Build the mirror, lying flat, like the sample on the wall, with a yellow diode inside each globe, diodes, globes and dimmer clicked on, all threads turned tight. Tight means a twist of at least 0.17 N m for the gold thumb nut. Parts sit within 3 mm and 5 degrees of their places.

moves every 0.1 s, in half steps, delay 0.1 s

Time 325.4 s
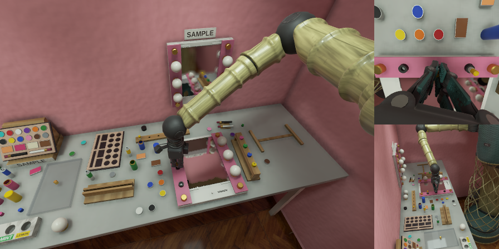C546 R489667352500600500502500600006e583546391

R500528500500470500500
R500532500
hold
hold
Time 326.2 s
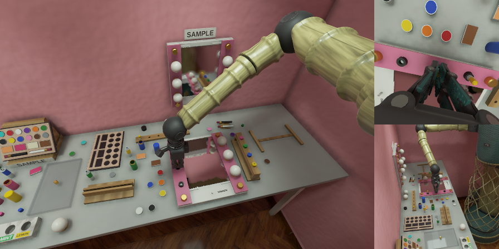C546 R489668352499600500484500599006e582545392

hold
R500496500499500498516
hold
hold
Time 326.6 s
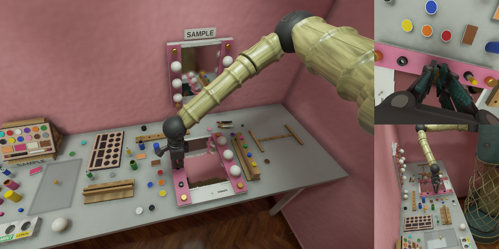C546 R489667353500600500484500599021e582545392

hold
hold
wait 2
R496472501
R488446508500504500503
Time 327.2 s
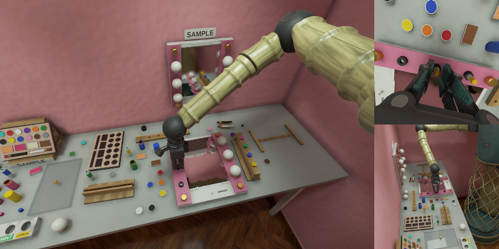C546 R489667353500600500484500599022e582545392

R468440525500518500500
R446454546500532500500e484488500
R430474561500540500500e463500500
R421492567500542500500e448506500
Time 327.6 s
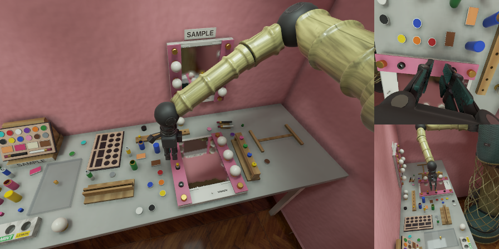C546 R480656360500600500500500600025e582540392

R419500568502544499500
R419500568502544499500
R421498567502544499500
R421500567501544502500
